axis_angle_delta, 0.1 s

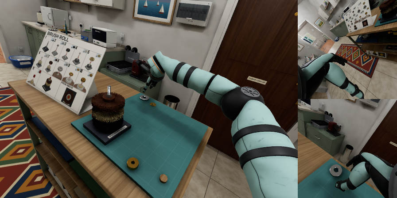R 741 -413 960, 32 17 -93, 46 -89 -1, 33, tips 13 8 104, 13 70 105, 5 37 62. L 343 319 1100, 0 0 -100, -100 0 0, 81, tips 13 10 103, 18 -89 104, 3 -90 105. Base. Head -33 14. Camera 243 -51 1239, 70 -53 -48, -52 -84 17

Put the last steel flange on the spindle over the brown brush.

right position: 2.4 -2.2 -2.8; rotation: 0.03 -0.44 0.90 2.0; gripper: 3.3; thumb: 0.0 0.0 0.0; middle: 0.0 0.0 0.0
left rotation: -0.57 0.82 0.06 0.1
base: 0.0 0.0 0.0
